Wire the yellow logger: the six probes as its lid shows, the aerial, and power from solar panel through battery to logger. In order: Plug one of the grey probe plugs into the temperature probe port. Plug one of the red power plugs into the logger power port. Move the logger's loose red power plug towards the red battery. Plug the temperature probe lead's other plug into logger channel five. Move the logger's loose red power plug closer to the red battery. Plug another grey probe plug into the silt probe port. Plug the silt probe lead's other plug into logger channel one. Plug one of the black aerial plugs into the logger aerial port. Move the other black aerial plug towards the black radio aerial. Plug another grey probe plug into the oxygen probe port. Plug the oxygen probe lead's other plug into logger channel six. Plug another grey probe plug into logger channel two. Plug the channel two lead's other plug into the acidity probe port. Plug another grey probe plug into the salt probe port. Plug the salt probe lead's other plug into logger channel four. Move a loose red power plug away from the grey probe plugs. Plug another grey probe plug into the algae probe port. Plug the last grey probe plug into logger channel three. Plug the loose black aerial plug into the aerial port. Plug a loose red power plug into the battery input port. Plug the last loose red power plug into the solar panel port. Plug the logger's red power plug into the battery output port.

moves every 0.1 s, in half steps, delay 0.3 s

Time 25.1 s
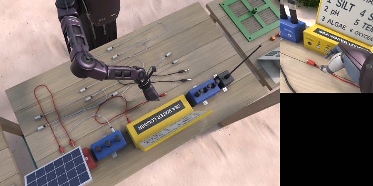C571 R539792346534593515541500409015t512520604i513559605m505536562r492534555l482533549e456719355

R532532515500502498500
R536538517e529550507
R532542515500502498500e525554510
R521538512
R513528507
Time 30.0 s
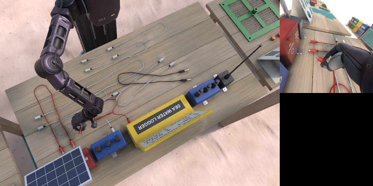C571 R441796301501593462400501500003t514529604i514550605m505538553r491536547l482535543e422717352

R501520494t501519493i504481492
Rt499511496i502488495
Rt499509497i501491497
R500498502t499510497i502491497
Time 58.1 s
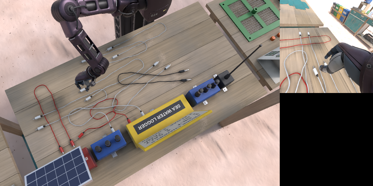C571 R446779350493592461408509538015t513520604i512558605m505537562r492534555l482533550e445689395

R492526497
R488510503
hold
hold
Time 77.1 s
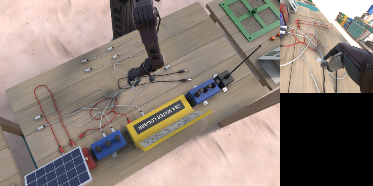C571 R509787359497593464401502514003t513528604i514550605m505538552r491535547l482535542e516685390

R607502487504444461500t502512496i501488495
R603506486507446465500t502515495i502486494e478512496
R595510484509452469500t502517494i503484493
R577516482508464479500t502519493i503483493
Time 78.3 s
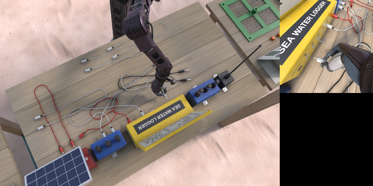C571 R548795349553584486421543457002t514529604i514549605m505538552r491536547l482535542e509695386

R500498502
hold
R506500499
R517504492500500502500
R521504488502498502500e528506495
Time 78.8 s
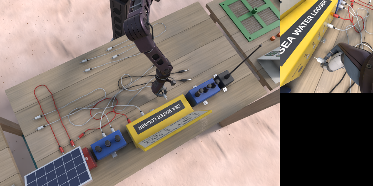C571 R549795349553584486421543457003t514528604i513550605m505538552r491536547l482535542e509696385

R517502486
R511498489
R505498491
R503500494
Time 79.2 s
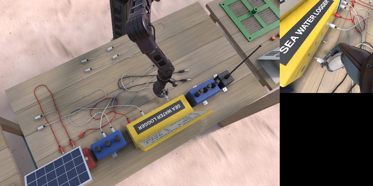C571 R551796347552584487420542457003t514528604i513550605m505538552r491536547l482535542e512697384

R505500493
R506498495
hold
R502498498t502512496i502488495
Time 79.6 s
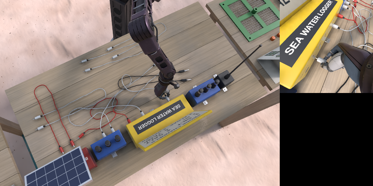C571 R553796345552584487421542456003t514528604i513550605m505538552r491536547l482535542e514697384

Rt502514495i503486494
Rt502516494i503483493
Rt503522491i504479490
R508498497t505532483i506469481m500500501l500499501
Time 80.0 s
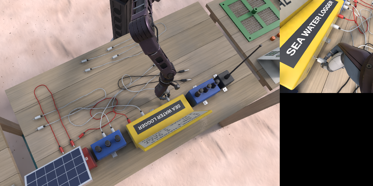C571 R553796345552584487421542456003t513528604i513550605m505538552r491536547l482535542e514697384

R511498493t506534481i508467479
R517496488
R519498486i508466478
R520496484l500501500
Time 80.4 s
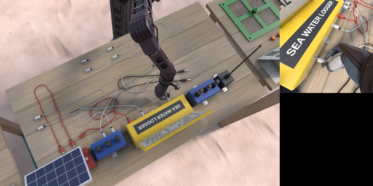C571 R553796344552584487421542457002t512529604i513549605m505538552r491536547l482535543e514697384

R522496482m500500499
R520498484
hold
hold
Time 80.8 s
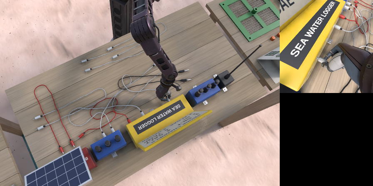C571 R555796343552585487420542457001t512531603i513550605m505538553r491536547l481535543e516698384

hold
R506498499498500500500t505517493i504479491
R500498504t501500500i500499500
R500498504t500498500i500502500
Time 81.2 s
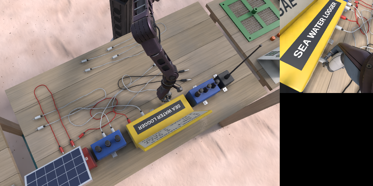C571 R555796342551585487420542457000t510532603i513551605m505538552r491536547l481535543e517699383

R500496504500500500500t500496500i500504500
R499488508t500491500i500506499m500500502r500500501l500500501
R495474513t502491501i500506499m500499506r500500503l501498503
R490456525500496502500i500506500m500499507r500499504l501499503
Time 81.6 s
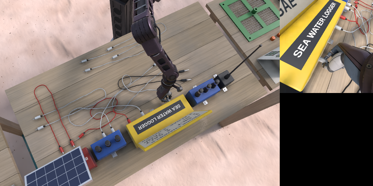C571 R555796342551585487420542457004t510530603i513554606m505538552r491536547l481535543e517698384

R488444539498492504500t502497501i500501500m500499506r500498506l501498504
R500450558493478509500i500498501m500500504l500500503
R515464571487462515500m500500503l500500501
R532484583480444524500r500500502l500500501
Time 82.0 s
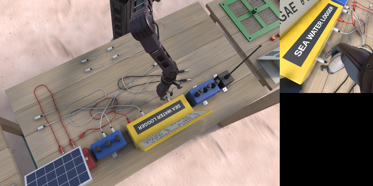C571 R554788346551585488420541455016t512521604i513561605m505537559r491535551l482534546e513692387

R545498590473432527500l500500501e530498499
R554506593468424523500r500500501e533518489
R555510589468426517500e526538477
R547518570473442513500e536544476
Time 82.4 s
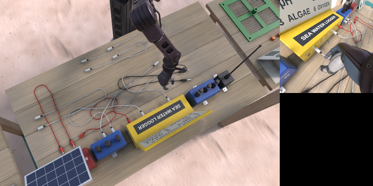C571 R557784359543590492432527432015t512520604i513559606m505536562r491534555l482534548e515685390

R541526550479458508500e542546478
R529528525488476503500e537536486
R517524510e523526492
R506514503e510514495
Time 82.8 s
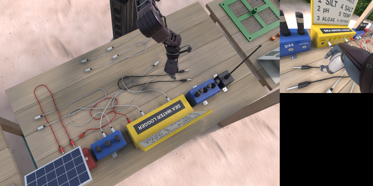C571 R566787374535593491467503406015t512520604i513559606m505536562r491534555l481534549e522691387

R502504502e502506498
Re498500500
hold
hold
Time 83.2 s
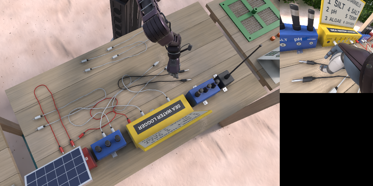C571 R570791376535593490474500403015t512520604i513559606m505536562r491534555l481534549e528696385

R508510499
R520522496500500498500
R533536491500498498500
R539542488
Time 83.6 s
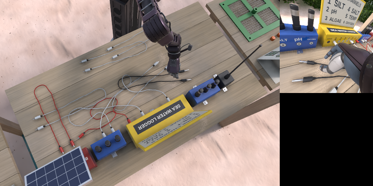C571 R570791376536593490474500403015t512520604i513559606m505536562r491534555l481534549e528696385

R535544490498498498500
R524540496
R512530499
R506520499t500504500i500493499l501499501
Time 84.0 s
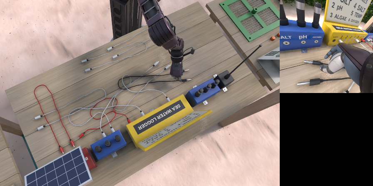C571 R576798374536593491475500403015t512520604i513559606m505536562r491534555l481534549e534701384

R504510502
R502504502i500494500
Rt500503500i500496500
Rt500503500i500496500
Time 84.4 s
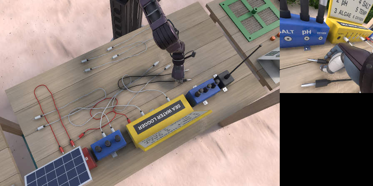C571 R579804373537592490475500403011t512522604i513555605m505536562r491534555l482533549e539707383

Rt501504500i501495500
Rt500504500i500495500
R500502500500500500500i501496499
Rt501513496i502488495m500500498r500500498l500500499
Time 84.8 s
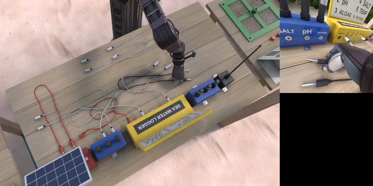C571 R579804374537592490475500403006t512524604i513550605m505537562r491534555l482533550e539708383

Rt502521492i504480490m500500497l500500498
Rt502524490i504479489r500500497l501500498
R500498502t502525490i504479490m500500497l501500498
R498490502t502524491r500500498l501501498
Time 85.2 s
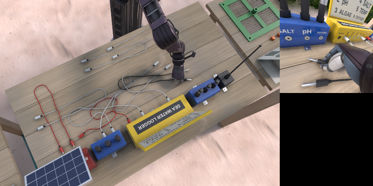C571 R579804374538592491476500403004t513525605i513547605m505537561r491534555l482533549e539708383

R498474502t502521492i503482492m500500497r500500498
R498456502t502513496i502488496r500500498l500500498
R498438502500502500500t501510497i501490496m500500497r500500498l500500498
R494428499504508500500r500500498e446454505
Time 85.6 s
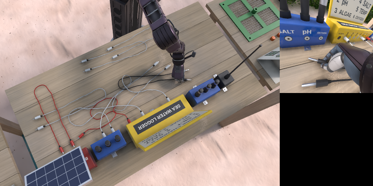C571 R579803374537592490475500403003t512527604i514547605m505537558r492534552l483533547e539707383

R477434492512522497500m500500498r500500498l500500498e426462501
R454452484521540492500m500501498r500501498l500501498e416476500
R433476477529560485500
R421492472532572481500r500501499
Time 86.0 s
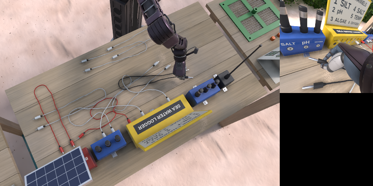C571 R578791373537592491472502404004t512526604i513548605m506537555r492534550l482534545e533699384

R417504470532576475500t502513496i502487495r500501499l500501500
R421510472529574473500t502516495i503485494
R443518474520556478500t502518494i503483493
R469524473513538485500t502520492i504481491r500501499
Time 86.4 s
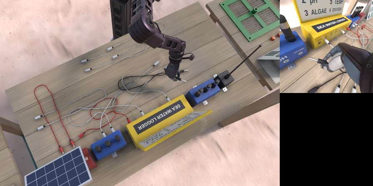C571 R565787368544590492438524425004t513526604i513548605m506538553r492535548l482535543e514697384

R493530473505518493500t502518494i502483493
R507532473t501510497i501490496m500500499
R512526479
R509516487
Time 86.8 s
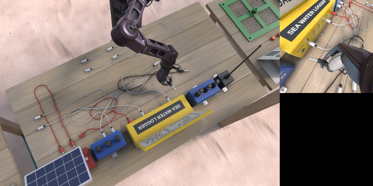C571 R555790362553584487422542455003t513527604i513548605m506538553r492536547l482535543e497705384

R506506495i501489496
hold
hold
hold
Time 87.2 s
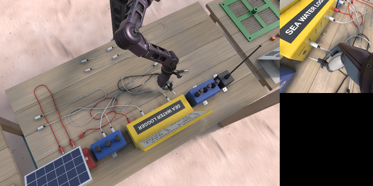C571 R557795358553584487421542455004t513527604i514548605m506538552r492536547l482535543e500708383

R503504488502506502500
R506508475504512504500
R510508475
R511502485
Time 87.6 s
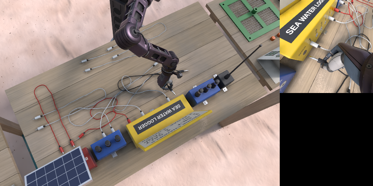C571 R557795358553584487421542456004t513527604i513548605m506538552r492536547l482535543e501708383

R509498489
R507496491
R507498491
R507498493
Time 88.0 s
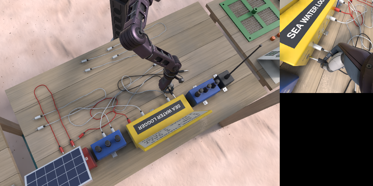C571 R558797353551585486418542461004t513527604i513548605m506538552r492536547l482535543e505708382

R509498493
R507496493
hold
Rt499511497i502488496
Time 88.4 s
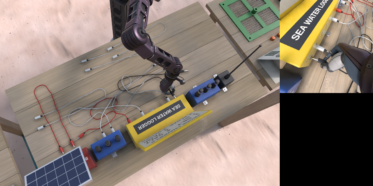C571 R560796352551585486418542461004t513527604i513548605m506538552r492536547l482535543e507707381

Rt500514495i503485494
R504500500t500516495i503483493m500500501
Rt501518493i503481491
Rt502520492i504479490
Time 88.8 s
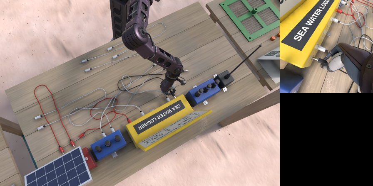C571 R560796351551585486418542460004t512527604i513548605m506538552r492536547l482535543e508707381

Rt502522491i504477489
R502500500491506495500t505532484i506468480
R504500500479512490500t505534481i508466477
R506500497468516485500t506535480i508465476
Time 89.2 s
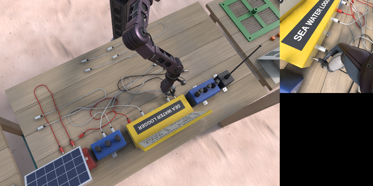C571 R560796351551585486418542461003t512528604i514548605m506538553r492536547l482535543e508707381

R510500497464518483500
R515500492465514495500
R523498486469506515500i508464476
R528496481475500531500e615480503
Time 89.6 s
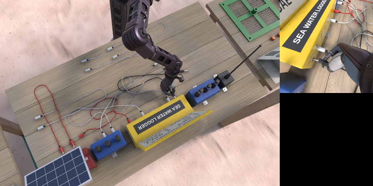C571 R561796350554579470418542461001t511529604i513548605m506538553r492536547l482535543e508708381

R530496479476500539500e630476511
R525498485481500530500e604486514
R521500486t513532482
R516500482501498494500t511532482
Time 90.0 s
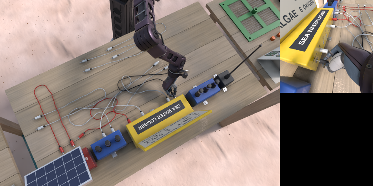C571 R563796348544577454413525458001t507530603i513549605m506538553r492536547l482535543e520708380

R514502480512498477500
R512504479517498464500
R511502485520498460500
R511504485515498468500
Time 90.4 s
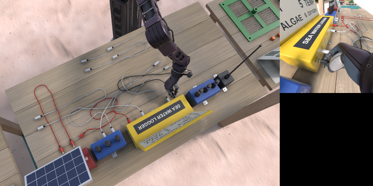C571 R564796347538578451411517458000t506531602i513550606m506538553r492536547l482535543e532706382

hold
R513502491501498494500
hold
hold
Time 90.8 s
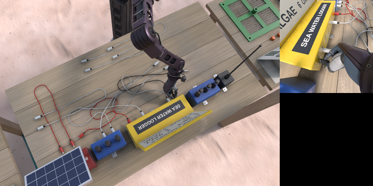C571 R564796346555573460417541462000t506531602i513550606m506538553r492536547l482535543e517707381

R515500490498498498500
hold
R517500488
R515500488
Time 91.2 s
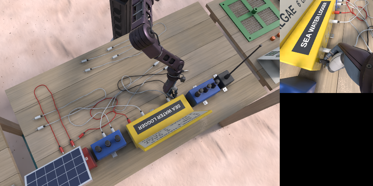C571 R564796346556573460418542462000t506531602i513550606m506538553r492536547l482535543e516707381

hold
hold
R508500497t506517493i504478491
R500498502500500500500t501500500i500499500
R500500504t500498500i500502500
